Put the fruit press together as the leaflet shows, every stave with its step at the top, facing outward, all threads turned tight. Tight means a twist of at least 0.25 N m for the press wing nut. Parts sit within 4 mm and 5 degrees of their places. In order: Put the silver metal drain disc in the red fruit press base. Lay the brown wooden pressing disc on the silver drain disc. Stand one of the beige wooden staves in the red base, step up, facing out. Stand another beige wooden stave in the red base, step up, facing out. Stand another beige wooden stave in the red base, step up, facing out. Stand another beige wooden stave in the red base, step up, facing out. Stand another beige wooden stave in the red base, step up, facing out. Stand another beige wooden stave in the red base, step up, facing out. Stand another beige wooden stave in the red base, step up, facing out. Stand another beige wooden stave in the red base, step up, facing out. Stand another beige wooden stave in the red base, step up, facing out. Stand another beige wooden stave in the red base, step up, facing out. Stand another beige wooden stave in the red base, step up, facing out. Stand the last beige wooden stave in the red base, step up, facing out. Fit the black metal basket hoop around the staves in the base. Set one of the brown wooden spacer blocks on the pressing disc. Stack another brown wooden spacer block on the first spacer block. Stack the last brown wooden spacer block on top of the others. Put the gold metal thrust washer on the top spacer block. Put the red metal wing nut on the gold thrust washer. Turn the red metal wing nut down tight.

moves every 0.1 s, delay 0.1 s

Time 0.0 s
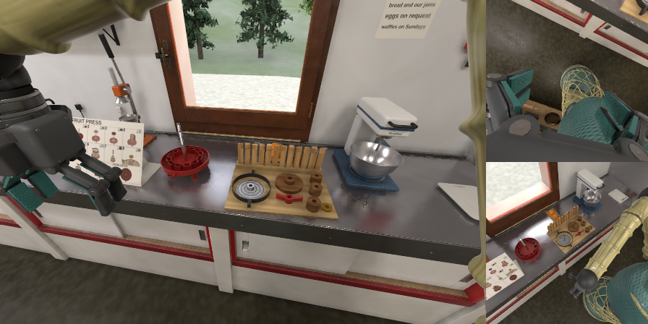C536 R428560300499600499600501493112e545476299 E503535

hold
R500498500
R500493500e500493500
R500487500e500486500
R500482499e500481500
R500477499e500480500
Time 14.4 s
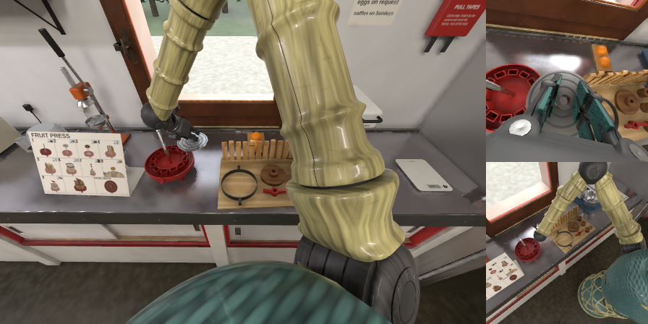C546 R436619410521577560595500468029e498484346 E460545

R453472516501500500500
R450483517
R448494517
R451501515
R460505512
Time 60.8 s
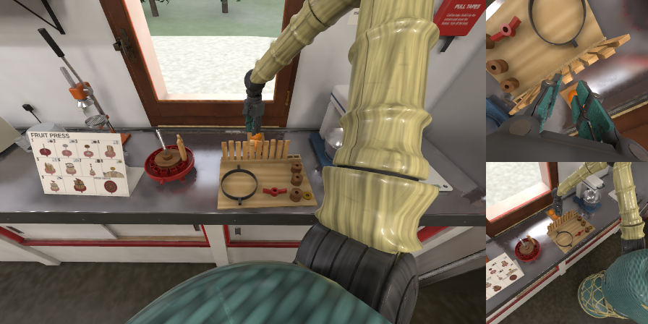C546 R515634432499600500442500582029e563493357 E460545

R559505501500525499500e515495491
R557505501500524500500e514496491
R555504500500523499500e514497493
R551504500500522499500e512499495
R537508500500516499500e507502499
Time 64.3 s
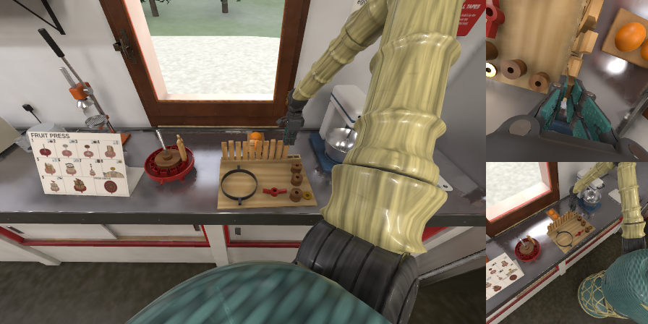C546 R555652432500600500498500600011e576500359 E460545

R499491499
R500480499
R500468499
R499459499
R499455499
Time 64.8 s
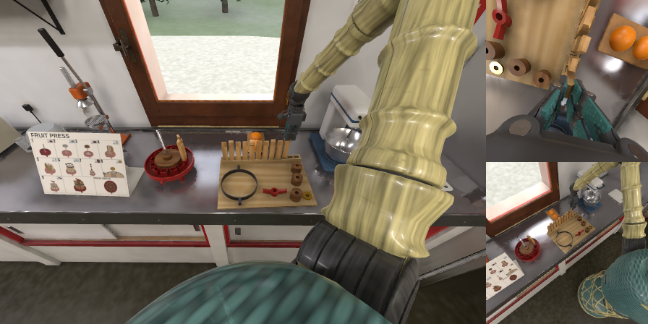C546 R555640432500600500498500600011e578494352 E460545

R499455499
R499455499
R500456499
R500456500
R498457499
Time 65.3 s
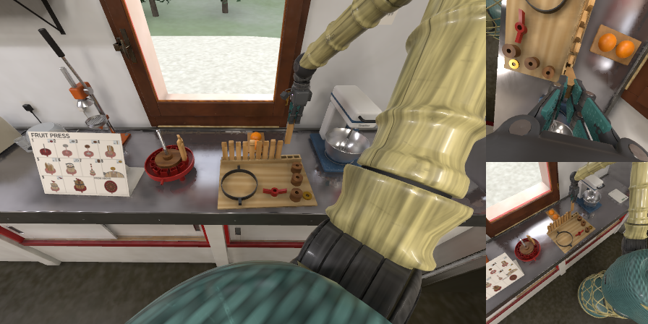C546 R555615432500600500498500600011e580483339 E460545

R494461498500496500500e496485482
R488468495500490500500e489485486
R475480491500479499500e487488491
R463491487499468499500e490493496
R453502484499459500500e497500502
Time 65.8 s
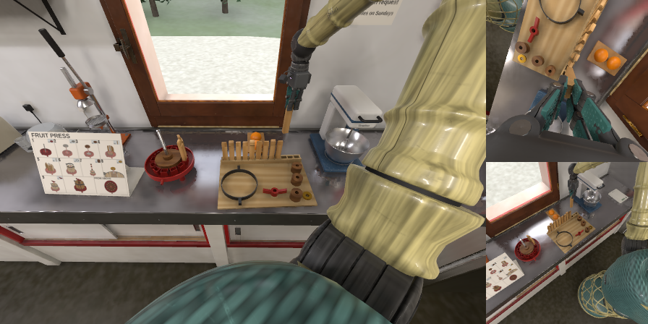C546 R545601428501600500467500594011e575476333 E460545

R446508482499453501500
R444511480500451501500
R443510480500450501500
R442510480499450501500
R442510480499450500500e499518523
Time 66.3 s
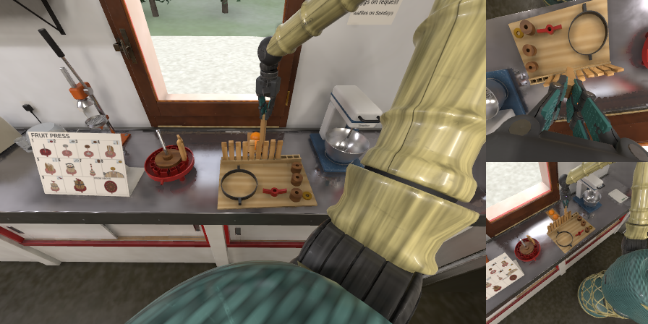C546 R514606418501600500404501529011e578483340 E460545

R442511481499450500500e493518525
R441510484499451501500e490521528
R441510486499450501500e486522530
R441511489499450501500e481523530
R440511492499450501500e475523530
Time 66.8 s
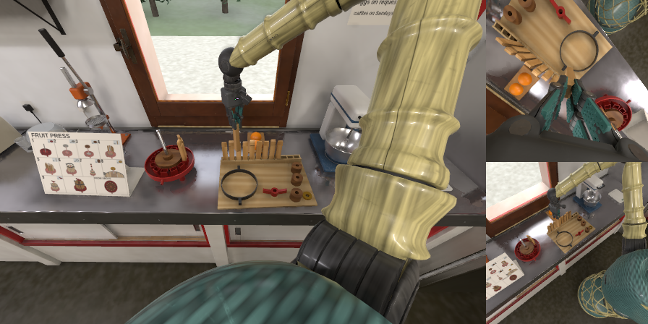C546 R482611410501600500422501437011e569493355 E460545

R439510495499450501500e470523530
R439510496499450501500e466523529
R439511497499451501500e462524526
R439511499500451501500e460524524
R439510499500450501500e458524521
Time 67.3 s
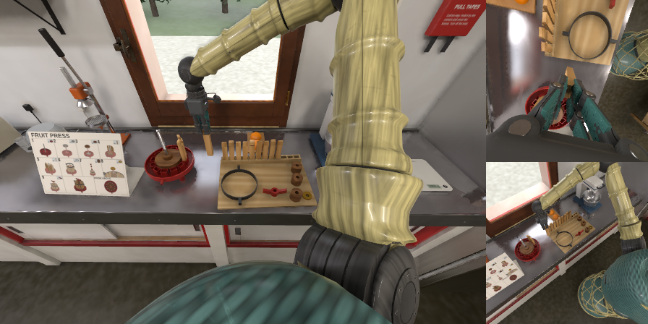C546 R449617409501600500506500400011e548505371 E460545

R439510498499450501500e456524519
R441511498499451501500e456525516
R447511499500457501500
R457512499500465501500
R473514499500478501500
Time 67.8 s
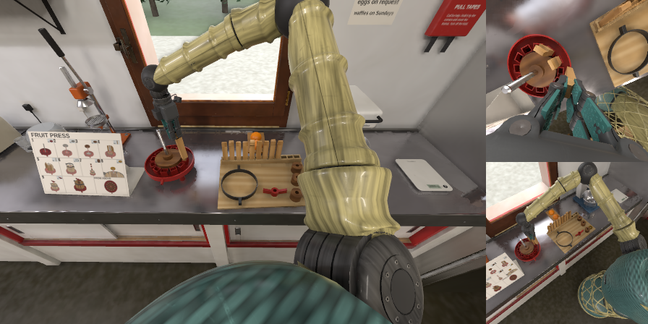C546 R419623408501600500579499439011e525518379 E460545

R487517500500489501500
R496516500
R500514500
R500509500
R499504499
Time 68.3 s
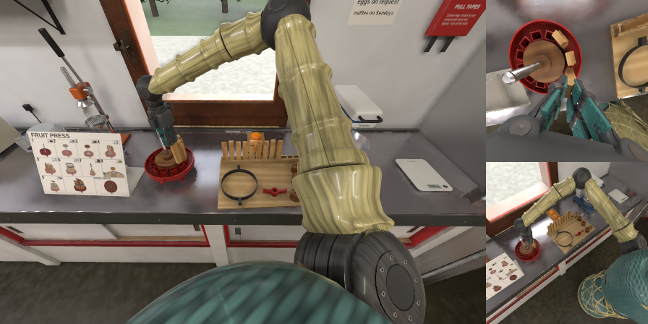C546 R416631408500600500585500447011e521523381 E460545

R500502499
hold
hold
hold
hold
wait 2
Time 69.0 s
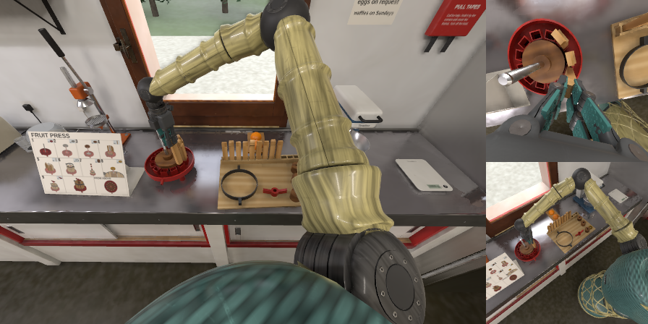C546 R416631408500600500585500447011e521523381 E460545

R500500499
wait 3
R500503500
R501507500
R501508500
R500509500
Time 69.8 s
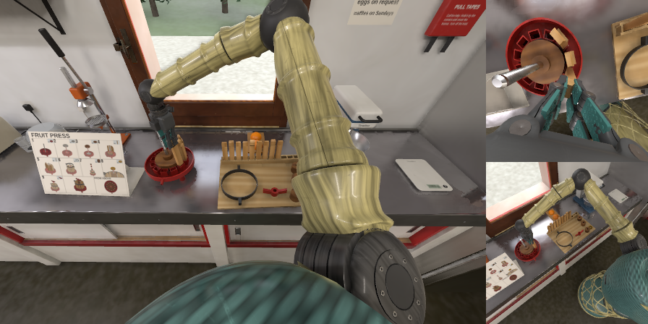C546 R416634409500600500585500447011e521524382 E460545

R500511499
R500514499
R500514499
R500512499
R500506499
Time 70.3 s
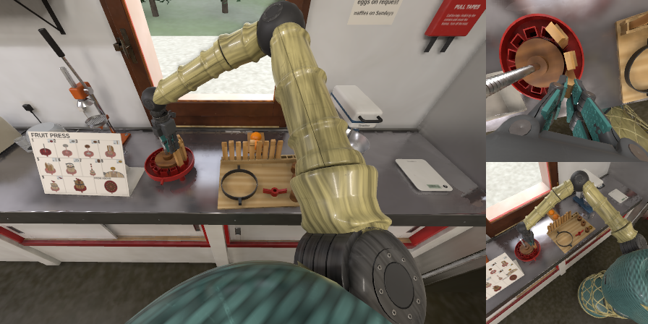C546 R416641409500600500585500447011e519528383 E460545

R500501499
hold
hold
R500501499499500500513
hold
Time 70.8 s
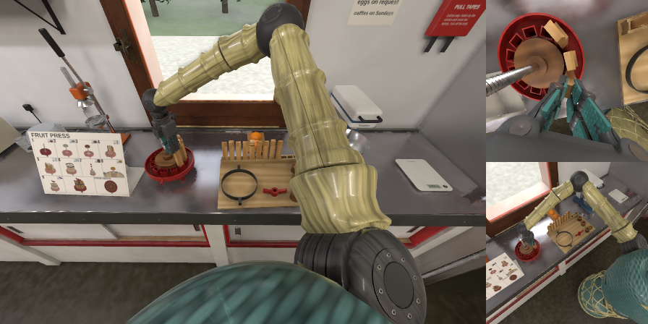C546 R416641409500600500585500447012e519528383 E460545

hold
R499499500500500500500
R499494500
R499486500
R503477501500502500500e506487495
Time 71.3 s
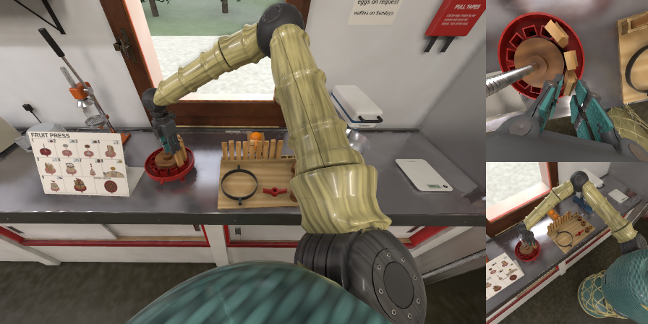C546 R416639409500600500585500447024e520527383 E460545

R509470503500504500500
R521469508500511500504
R538476515500521500500
R550488521500526500500
R554500522500528500500
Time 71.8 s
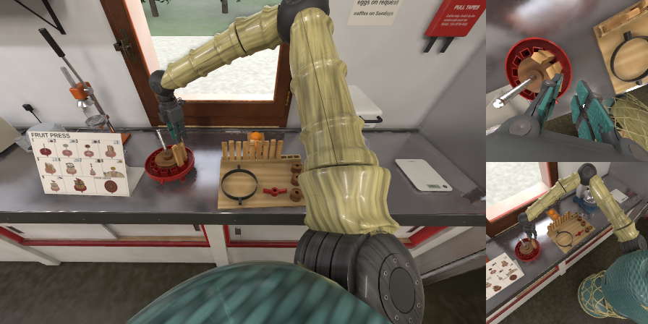C546 R432626415499600500567501425028e536519380 E460545

R553510522500529499500e536497497
R552516522500529499500e532499497
R551518521500528499500e532502498
R551518520500527499500e531504498
R543518517500523500500e524505498
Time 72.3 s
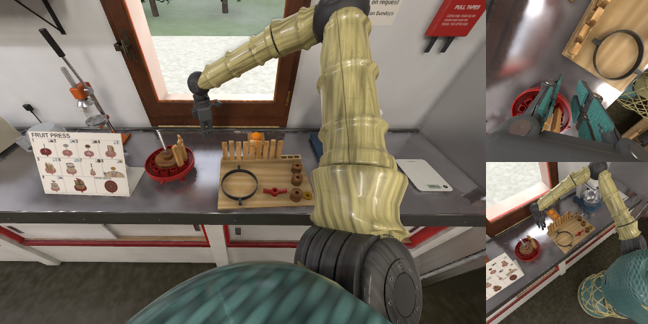C546 R461635427500600500518500402028e555520378 E460545

R528518512500515500500e514505500
R514516506501508499500e504505502
R504514501501503499500
R501510499
R500506499
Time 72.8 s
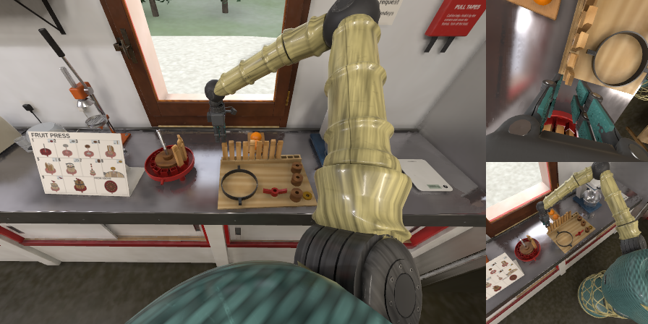C546 R470643430500600500502500400028e559523379 E460545

hold
R499501500
hold
hold
hold
R501507498
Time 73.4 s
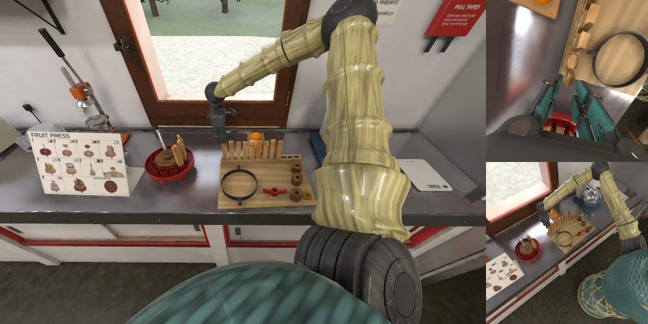C546 R469644430500600500503500400028e558523379 E460545

R502515497
R501518497
R500516499
R500509500
hold
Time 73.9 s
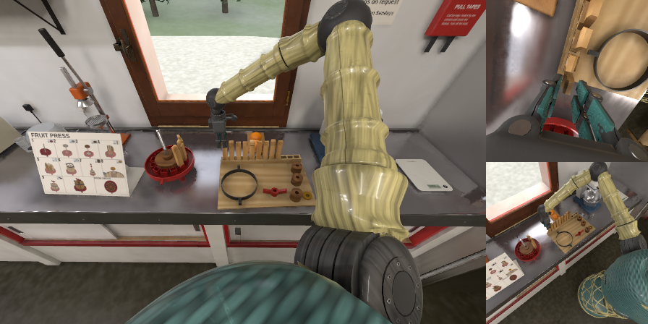C546 R470652429500600500502500400028e557526381 E460545

hold
R500499499500500500472
hold
R499500499
hold
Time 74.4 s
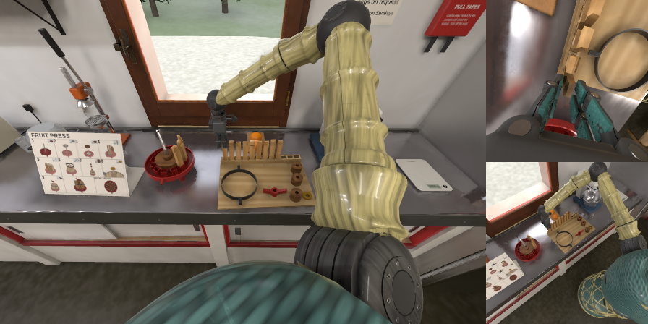C546 R470652429500600500502500400011e557526381 E460545

hold
hold
R500492500
R500482500
R499470499
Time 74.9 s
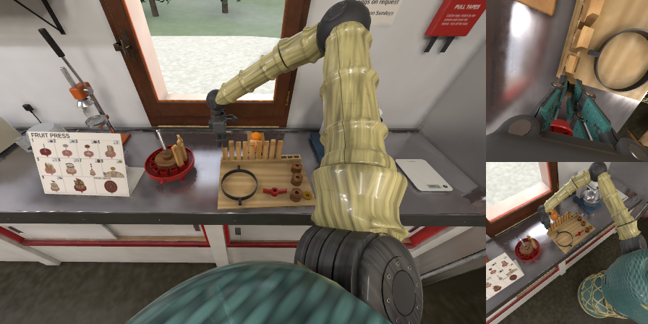C546 R470650429500600500503500400011e558525380 E460545

R497462500500501500500
R489464503500503500500
R479471507500506499500e481486497
R464480514500510499500e462490501
R450487519500513500500e449497505
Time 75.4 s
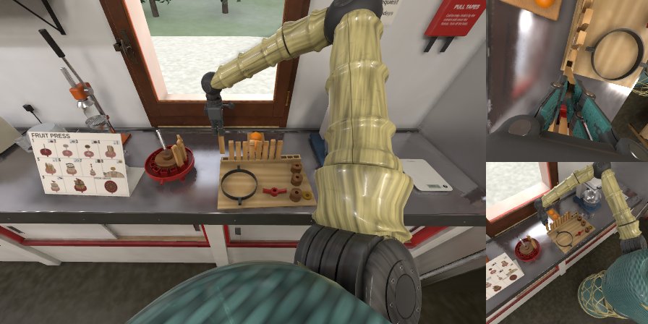C546 R463633432500600500496500400011e551518378 E460545

R445491521501515500500
R445490520501515500500
R446490519501515501500
R446490516501515501500
R445491505501514501500
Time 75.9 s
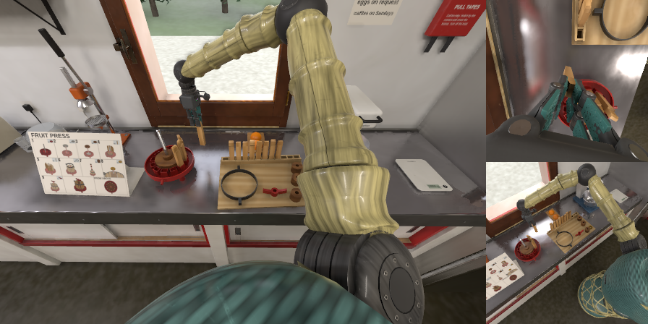C546 R434627444500600499468499405011e521522381 E460545

R447492494501513500500e452500491
R455494486502511500500
R465498483502509500500
R480506488501505501500
R491513495500503501500
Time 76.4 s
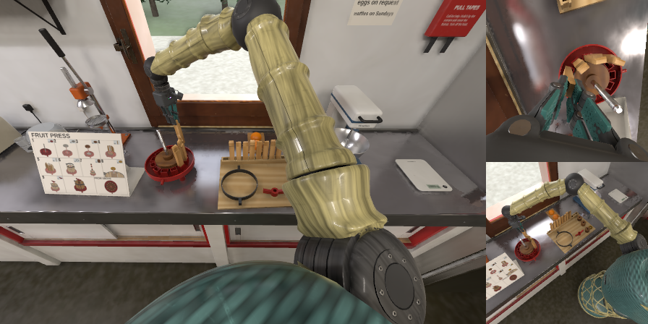C546 R410625440501600501449501414011e502523378 E460545

R498516498
R500513499
R500508499
R500503499
R500501499
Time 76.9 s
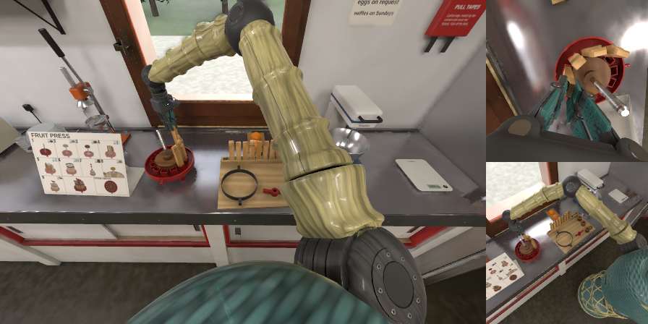C546 R409632439500600500447500415011e501525378 E460545

R500501500
hold
hold
hold
R499502500
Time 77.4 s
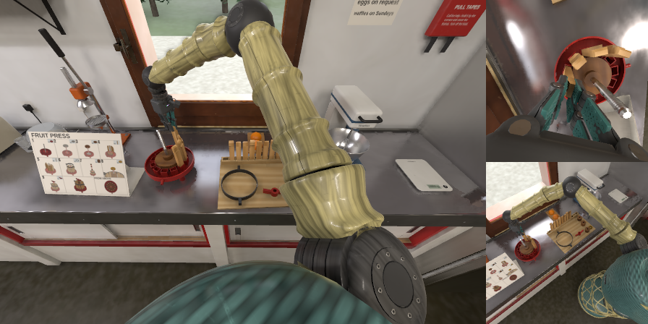C546 R409632439500600500447500415011e500526378 E460545

R499506500
R499508500
R499509500
R500511500
R500514499
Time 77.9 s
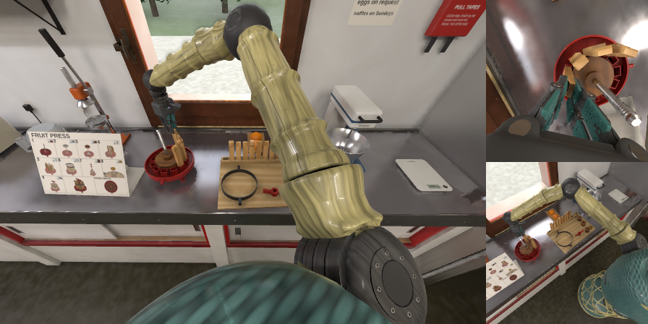C546 R408637439500600500447500415011e499529379 E460545

R500514500
R500512500
R500506499
R500501499
hold
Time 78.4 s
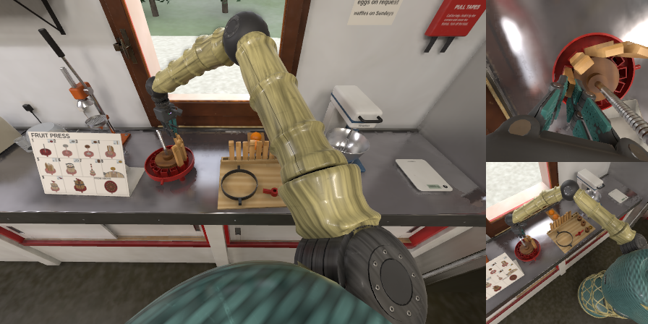C546 R408642439500600500447500415011e499531380 E460545

hold
R499500500500500500513
hold
R500499499
Re498497498
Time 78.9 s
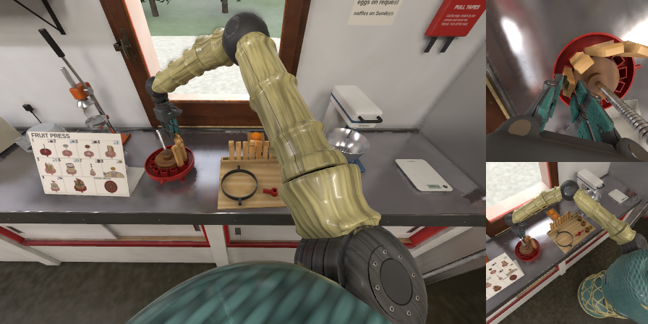C546 R408642439500600500447500415024e499531380 E460545

R500498499
R499492499
R500484500
R501473500
R504466499500499500504
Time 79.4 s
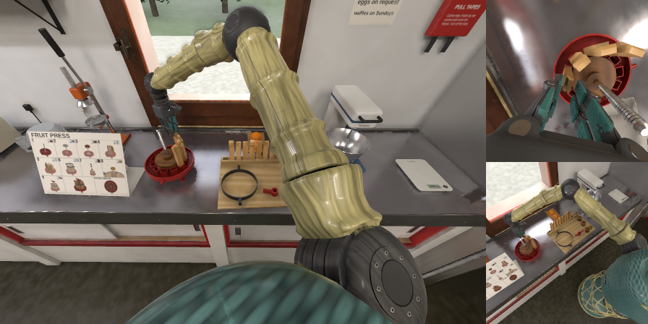C546 R408635439500600500447500415024e500527378 E460545

R512470498500497500500
R523481497500494500500
R538494496499491500500
R550505495499489499500e544488503
R556510494500487499500e548491503
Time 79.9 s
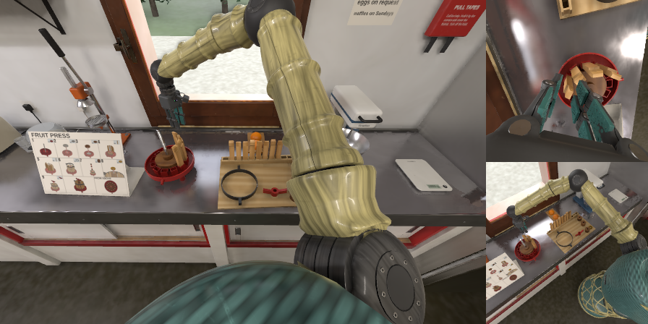C546 R425627437500600500459500409028e517519379 E460545

R557510494500487500500e552495503
R557510493499487500500e553498502
R556510494499487499500
R556510494499487499500
R556510494499487499500
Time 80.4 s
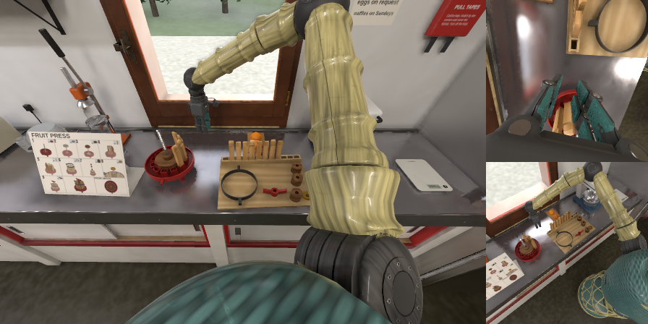C546 R453633434500600500481500402028e540517379 E460545

R554510494500487499500
R549510494500488499500
R535511496499492499500
R520513498499496499500
R507513499500498499500
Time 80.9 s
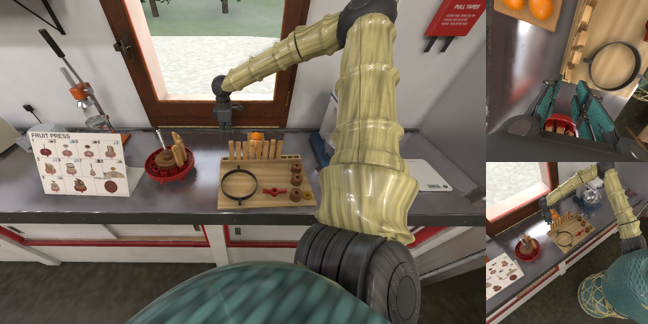C546 R478640431500600500502500400028e567523377 E460545

R501512499
R500507499
R500504499
hold
hold
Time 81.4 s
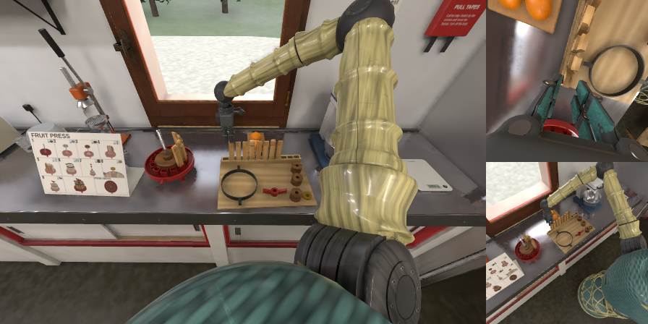C546 R479644431500600500502500400028e567524378 E460545

hold
hold
R500508500
R501516501e494505504
R500519501e493506504
R499516500e495506504
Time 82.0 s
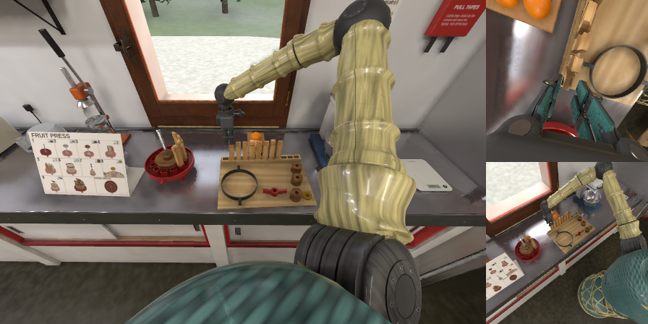C546 R479647431500600500502500400028e565525379 E460545

R500510498e498504502
Re500502501
hold
hold
R500500500500500500472
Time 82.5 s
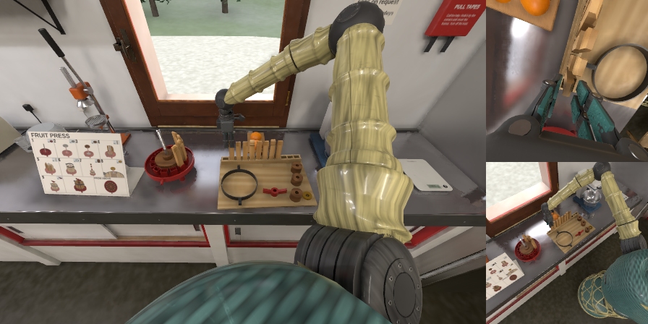C546 R479652431500600500502500400028e564527380 E460545

hold
hold
hold
hold
hold
R499491499
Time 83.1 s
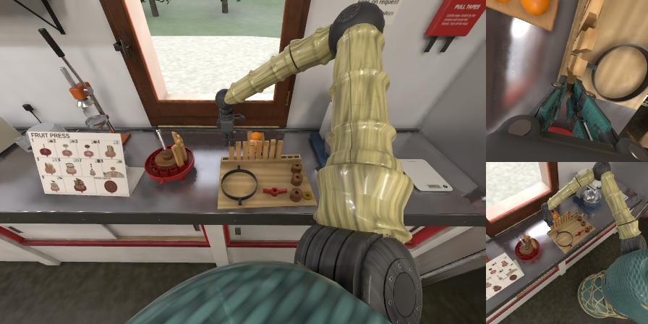C546 R479652431500600500502500400011e564527380 E460545

R499482499
R499470499
R498463497e508484490
R492465492500498500500e503483491
R485472485500496500500e496485493
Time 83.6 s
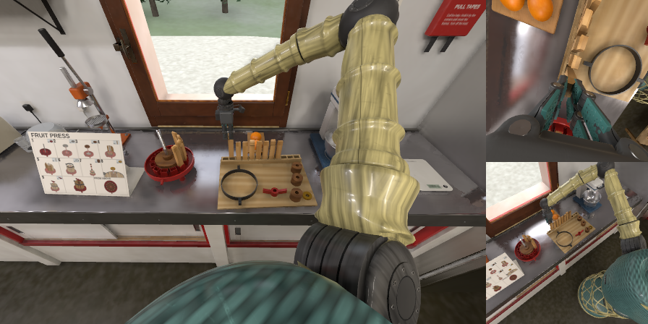C546 R477637430500600500504500400011e568521376 E460545

R473481474500494499500
R463488465499492499500
R458491460499491500500
R457492459500491501500
R458492459500490500500
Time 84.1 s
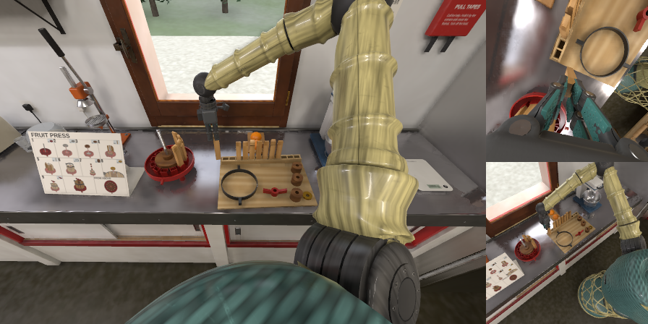C546 R458629411500600501518500402011e556513374 E460545

R458493460499490500500e466488498
R457494462499491501500
R456493467500491501500
R455493479500491500500
R454494492499492500500
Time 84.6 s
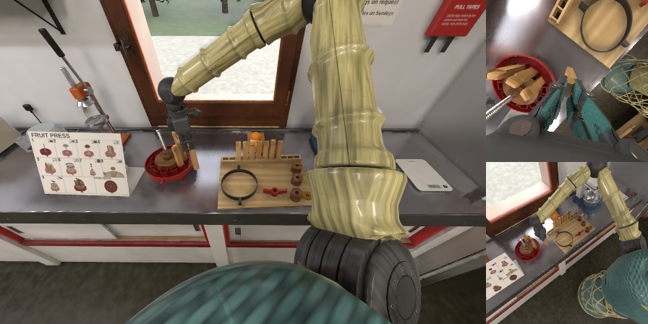C546 R434626394501600501536500407011e535508374 E460545

R451495506499493501500
R450496517500493501500
R456498519501494501500e462511502
R466502516501496501500
R479507510501497501500
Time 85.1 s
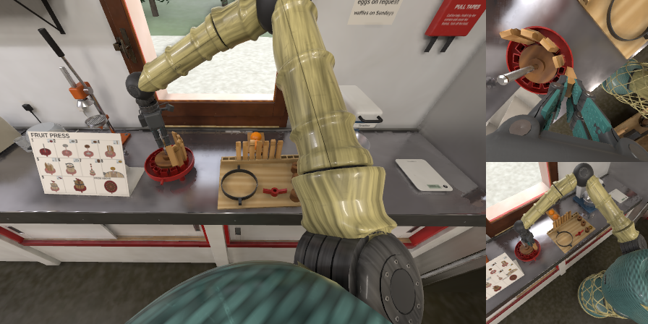C546 R410625401500600500546499411011e515514376 E460545

R491513505
R498515502
R500512501
R500508500
R500505499
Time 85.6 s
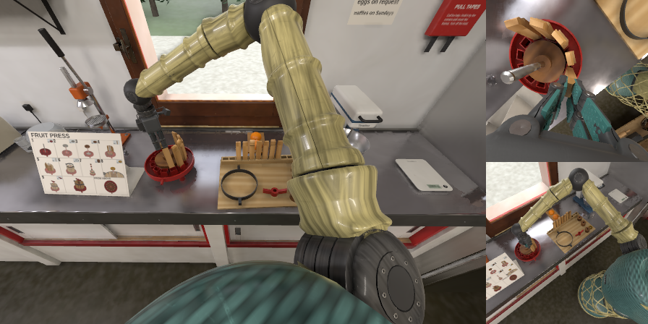C546 R407631402500600500548500412011e511518377 E460545

hold
hold
hold
R500503499
R500507499
R501509499
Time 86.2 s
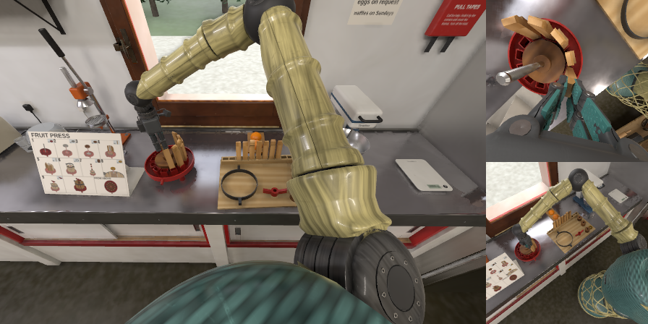C546 R407633402500600500548500412011e511519378 E460545

R500509499
R500511499
R500514499
R500515499
R500512500
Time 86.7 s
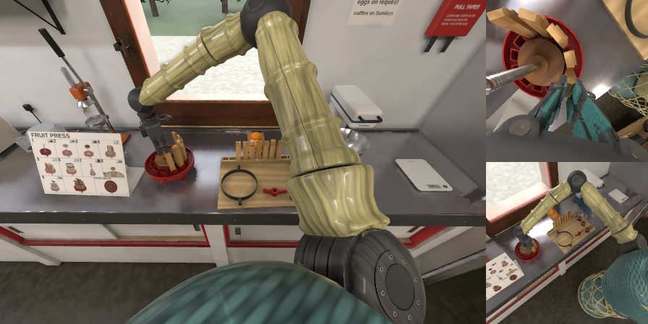C546 R408640402500600501548501412011e509522379 E460545

R500506500
hold
R500500499
hold
R500500499499500500513
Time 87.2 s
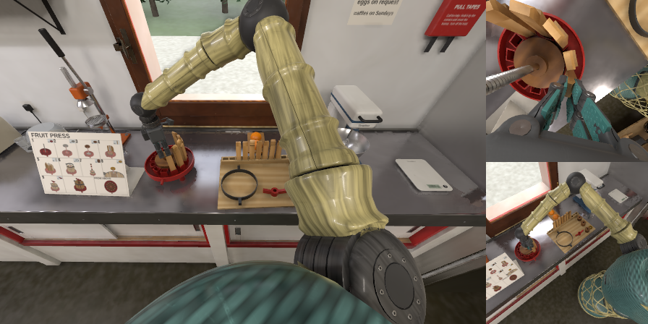C546 R408642402500600501548501412011e509523379 E460545

hold
R500500500500500500500
hold
R499498499
R499492499e499494497
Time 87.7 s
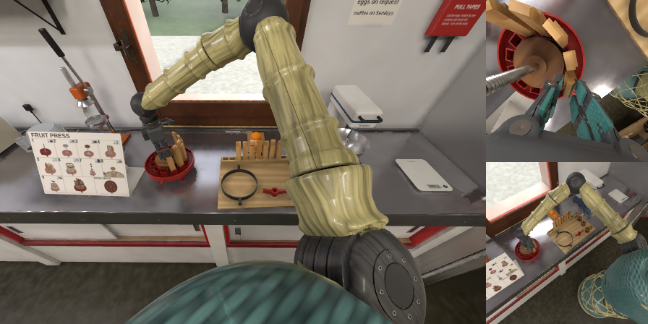C546 R408642402500600500548500412024e509523379 E460545

R500483500
R501472500
R503466500500501500504
R511471503500502500500
R522481508500504499500
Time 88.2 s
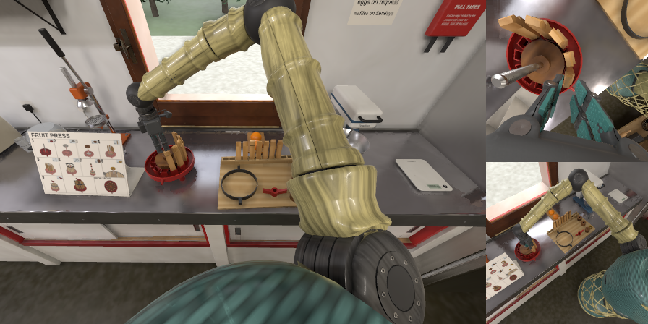C546 R408631402499600500547500412025e512518377 E460545

R537494514500506499500
R549503518500508500500e540496502
R555508519500509500500e544498502
R555508519499509500500e544501502
R553508519500509500500e543502501
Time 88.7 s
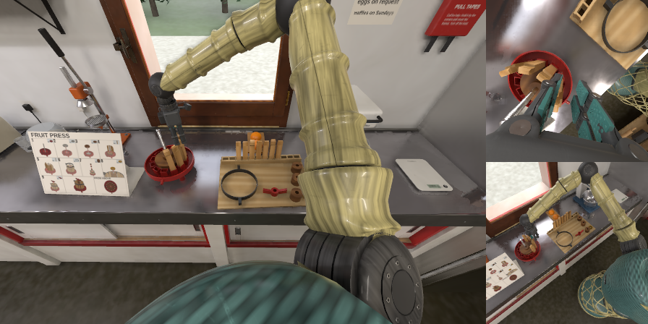C546 R433628411500600500534500406028e536515377 E460545

R553508519500509499500
R553508518500509499500
R553508519500509499500
R554508518500510499500
R553508519500509500500
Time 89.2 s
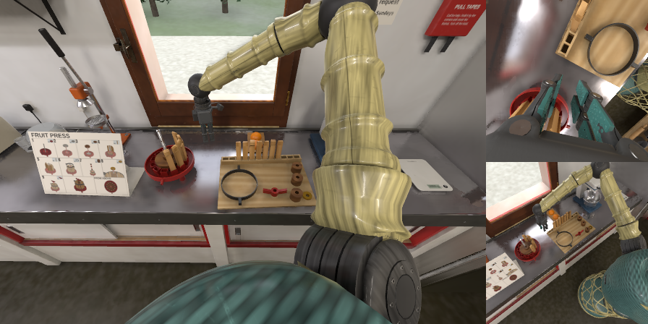C546 R460633420500600500519500402028e556517377 E460545

R551508518500509500500e538508494
R547508516500508499500
R533509512500506499500
R519512507
R508512503501501499500
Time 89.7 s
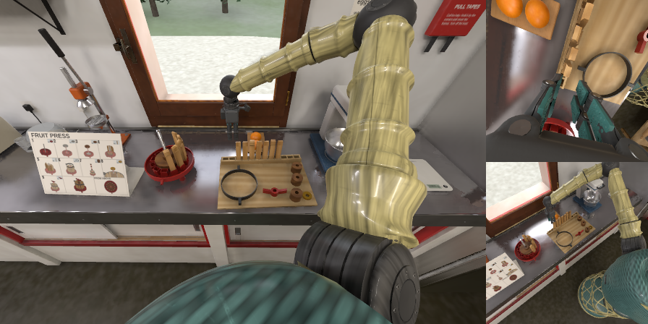C546 R486639429499600499503499400028e577524374 E460545

R502512500
R499508499
R499504499
hold
hold
